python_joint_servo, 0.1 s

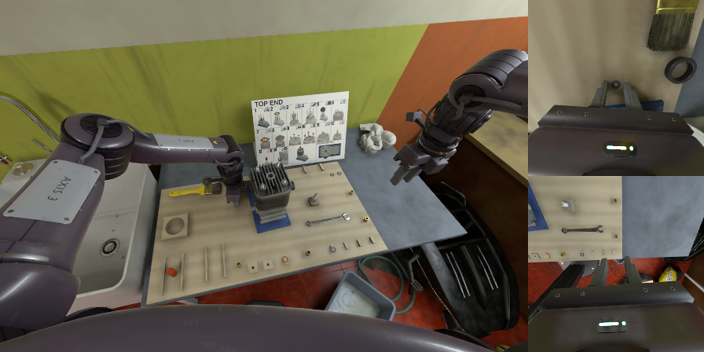R joints 131 57 -137 99 -76 19 108, 482 -361 1052, 0 0 -100, 30 -95 0, 30. L joints 85 18 -124 71 -55 6 62, 532 132 809, 0 1 -100, 100 8 1, 29. Torso joints 789. Base. Head 3 52. Camera 132 2 1493, 61 3 -79, 5 -100 0
right.servo_j([2.282, 0.993, -2.384, 1.729, -1.321, 0.329, 1.894])
right.gripper.move(0.030)
left.servo_j([1.491, 0.310, -2.166, 1.240, -0.956, 0.106, 1.074])
left.gripper.move(0.029)
torso.move(0.789)
base.move(0.000, 0.000, 0.000)
head.move(0.052, 0.908)

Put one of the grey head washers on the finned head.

left.servo_j([1.474, 0.300, -2.169, 1.218, -0.948, 0.106, 1.067])
head.move(0.051, 0.908)
